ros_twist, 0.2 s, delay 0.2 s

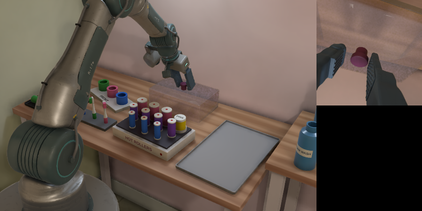R 743 126 97, 43 0 -90, 0 100 0, 40. Base. Camera -367 -624 780, 68 53 -51, 60 -80 -2

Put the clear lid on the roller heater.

twist: {linear: {x: 0.000, y: 0.000, z: 0.000}, angular: {x: 0.00, y: 0.00, z: 0.02}}
gripper: {position: 0.001}
cmd_vel: {linear: {x: 0.000, y: 0.000}, angular: {z: 0.00}}
